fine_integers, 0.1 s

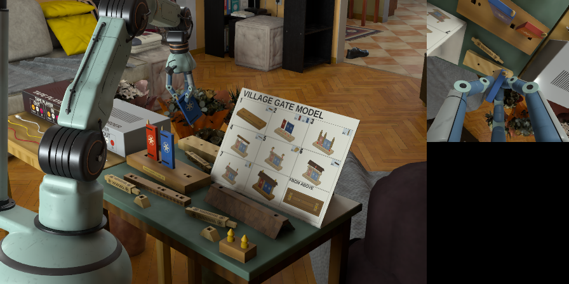R 560 140 219, 5 -4 -100, 27 96 -2, 10, tips 0 -16 147, 9 7 145, -9 7 145. Base. Camera -877 -978 812, 76 53 -38, 57 -82 -1
56000,13985,21948,4125,30571,-432,981,0,-1576,14657,912,725,14467,-860,733,14460,0,0,0

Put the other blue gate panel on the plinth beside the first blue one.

53750,12089,21271,-692,31199,-1894,0,0,-764,14254,414,255,14184,-384,271,14175,-10,-2,-1
